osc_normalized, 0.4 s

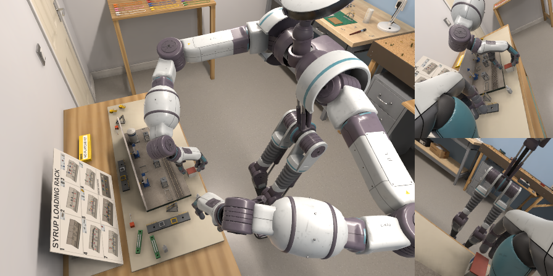R 531 71 943, 0 0 -100, -100 -10 0, 44, tips 21 26 153, 30 90 154, 6 90 154. L 541 400 1081, 0 0 -100, -42 91 0, 51, tips 22 -22 153, 30 -93 155, 6 -94 155. Base. Camera 686 809 1958, -21 -64 -74, -95 31 -1

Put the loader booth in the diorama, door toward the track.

[-0.007, -0.026, -0.117, 0.000, 0.000, 0.000, 0.27, 0.000, 0.000, 0.000, 0.000, 0.000, 0.000, 0.000, 0.000, 0.000, 0.000, 0.000, 0.000, 0.000, 0.000, 0.000, 0.15, 0.000, 0.000, 0.000, 0.000, 0.000, 0.000, 0.000, 0.000, 0.000, 0.000, 0.000, 0.000]
